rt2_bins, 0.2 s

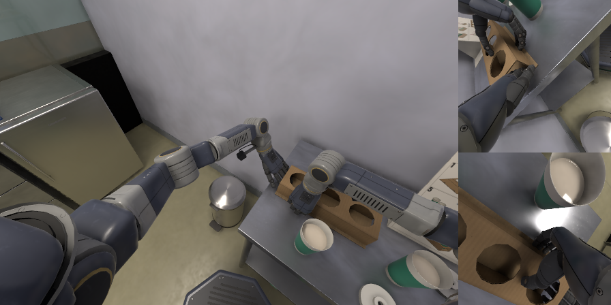R 451 -196 43, 58 -25 -77, -71 32 -63, 67, tips 14 1 124, 21 83 125, 4 84 125, -13 80 122, -28 82 109. L 557 -44 4, 21 8 -97, 50 85 18, 31, tips 55 -104 74, 26 -144 97, 4 -157 98, -16 -145 97, -40 -123 85. Base. Camera 104 17 649, 63 14 -76, 21 -98 0

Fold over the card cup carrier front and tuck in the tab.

0 128 128 127 128 128 128 114 126 119 127 128 128 128 128 128 128 128 128 128 128 128 128 129 132 127 127 130 128 212 128 128 128 128 128 128 129 128 129 128 128 128 128 128 128 128 128 128
